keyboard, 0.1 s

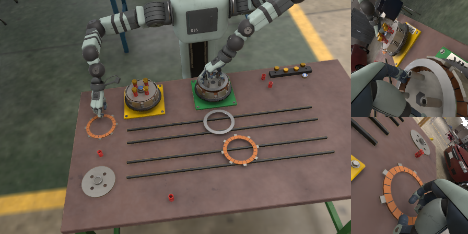R -422 1028 878, 0 100 1, -16 1 -99, 14, tips 14 21 90, 14 58 91, 5 36 63, -8 34 55. L 82 962 986, 1 99 -12, 99 1 15, 81, tips 10 9 103, 18 -84 106, 3 -84 105, -8 -34 55. Base. Camera 1052, -7 78 63, 100 9 0

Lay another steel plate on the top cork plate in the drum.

-
